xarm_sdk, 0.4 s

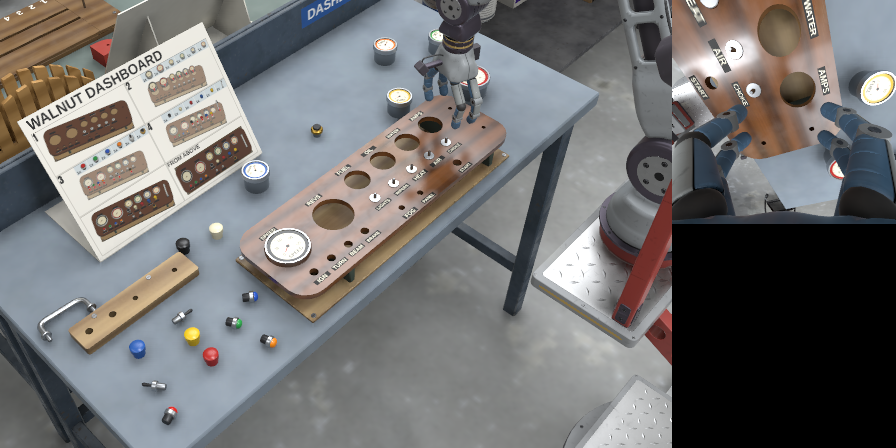R 721 12 121, -1 0 -100, 95 -32 -1, 82, tips 18 -49 147, 18 49 147, -18 49 147, -18 -49 146. Base. Camera 1 1103 1184, 46 -48 -74, -72 -69 0
arm.set_servo_cartesian([721.3, 12.5, 120.6, -179.7, 0.2, 71.3])
arm.set_gripper_position(551)
arm.move_thumb(18.4, -48.5, 146.6)
arm.move_index(18.4, 49.1, 146.8)
arm.move_middle(-18.4, 49.2, 146.6)
arm.move_ring(-18.4, -49.2, 146.5)
base.move(0.0, 0.0, 0.0)

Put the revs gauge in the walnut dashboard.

arm.set_servo_cartesian([728.7, -5.4, 126.6, -179.7, 0.2, 69.4])
arm.set_gripper_position(593)
arm.move_thumb(18.4, -53.6, 146.6)
arm.move_index(18.4, 53.1, 146.8)
arm.move_middle(-18.4, 53.2, 146.6)
arm.move_ring(-18.4, -53.2, 146.5)
